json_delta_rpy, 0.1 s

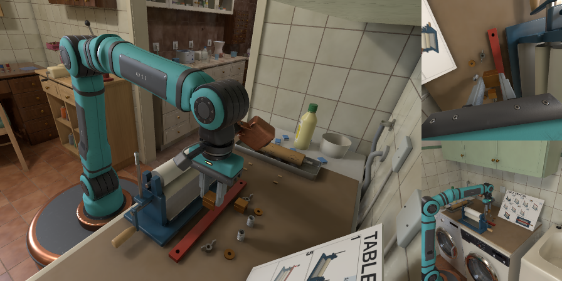R 613 -381 147, 0 0 -100, -87 49 -1, 32. Base. Camera 626 -764 510, -6 87 -49, 99 10 7

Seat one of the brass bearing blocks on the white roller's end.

{"arm": {"position": {"x": -16.4, "y": 2.2, "z": 15.7}, "grip": 0.00}}
